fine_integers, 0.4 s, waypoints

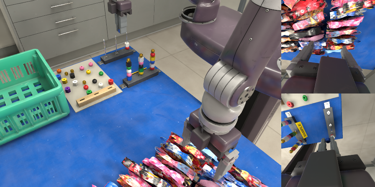R 241 -423 139, 1 1 -100, 1 -100 -1, 17. L 373 179 107, 0 0 -100, 0 -100 0, 94. Base. Camera 650 329 566, -41 -61 -68, -83 56 0
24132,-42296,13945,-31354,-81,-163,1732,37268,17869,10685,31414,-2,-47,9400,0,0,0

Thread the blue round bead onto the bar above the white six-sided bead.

20319,-44038,13783,-31399,-75,23,0,37228,17860,10729,31425,-1,-11,9400,-1,2,1
